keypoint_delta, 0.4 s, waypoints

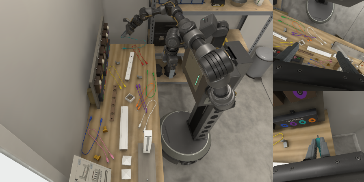R -129 1175 1470, -65 76 -4, -6 0 100, 12. L 173 820 749, 0 100 0, 16 0 -99, 110. Base. Camera 2101, 0 81 59, 100 0 0

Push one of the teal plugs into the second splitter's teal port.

R459506429497499517500499494 L499500499 B500500500
